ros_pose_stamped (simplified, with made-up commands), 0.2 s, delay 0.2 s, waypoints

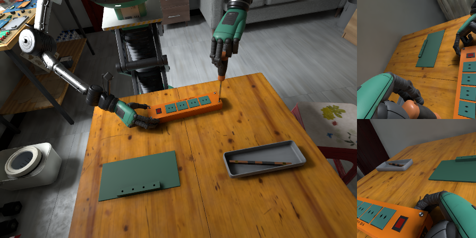R 475 31 705, -24 80 -55, 96 28 -1, 68, tips 15 7 125, 23 91 125, 6 90 125, -10 43 56, -22 42 51. L 476 297 899, 6 3 -100, -73 68 -2, 23, tips 16 -29 124, 24 -65 125, 6 -68 126, -10 -43 56, -21 -38 54. Base. Camera 969 127 1237, -64 1 -77, 13 99 -10
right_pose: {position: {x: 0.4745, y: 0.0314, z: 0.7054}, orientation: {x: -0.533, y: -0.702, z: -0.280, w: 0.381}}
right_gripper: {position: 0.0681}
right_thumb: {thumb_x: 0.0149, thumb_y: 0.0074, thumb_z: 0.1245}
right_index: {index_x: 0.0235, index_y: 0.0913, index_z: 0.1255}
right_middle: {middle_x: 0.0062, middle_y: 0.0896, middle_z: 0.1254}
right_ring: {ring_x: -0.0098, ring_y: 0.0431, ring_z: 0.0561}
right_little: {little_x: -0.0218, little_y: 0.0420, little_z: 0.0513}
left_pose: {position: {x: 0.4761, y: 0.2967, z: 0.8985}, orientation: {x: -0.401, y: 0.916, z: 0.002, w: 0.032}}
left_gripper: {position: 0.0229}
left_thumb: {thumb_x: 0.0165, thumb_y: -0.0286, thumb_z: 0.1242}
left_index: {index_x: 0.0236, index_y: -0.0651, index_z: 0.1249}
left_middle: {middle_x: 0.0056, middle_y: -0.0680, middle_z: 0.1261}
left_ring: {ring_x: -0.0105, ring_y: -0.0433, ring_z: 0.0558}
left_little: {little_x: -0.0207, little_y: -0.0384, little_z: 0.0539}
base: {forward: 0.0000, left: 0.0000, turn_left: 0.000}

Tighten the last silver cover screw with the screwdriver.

right_pose: {position: {x: 0.4746, y: 0.0313, z: 0.7054}, orientation: {x: -0.532, y: -0.702, z: -0.278, w: 0.382}}
right_gripper: {position: 0.0531}
right_thumb: {thumb_x: 0.0162, thumb_y: 0.0364, thumb_z: 0.1205}
right_index: {index_x: 0.0228, index_y: 0.0756, index_z: 0.1253}
right_middle: {middle_x: 0.0068, middle_y: 0.0736, middle_z: 0.1234}
right_ring: {ring_x: -0.0100, ring_y: 0.0425, ring_z: 0.0557}
right_little: {little_x: -0.0210, little_y: 0.0410, little_z: 0.0521}
left_pose: {position: {x: 0.4789, y: 0.2931, z: 0.8993}, orientation: {x: -0.686, y: 0.726, z: 0.013, w: 0.038}}
left_gripper: {position: 0.0088}
left_thumb: {thumb_x: 0.0169, thumb_y: -0.0544, thumb_z: 0.1151}
left_index: {index_x: 0.0221, index_y: -0.0545, index_z: 0.1211}
left_middle: {middle_x: 0.0057, middle_y: -0.0522, middle_z: 0.1199}
left_ring: {ring_x: -0.0097, ring_y: -0.0425, ring_z: 0.0562}
left_little: {little_x: -0.0198, little_y: -0.0384, little_z: 0.0540}
base: {forward: -0.0002, left: -0.0003, turn_left: 0.000}
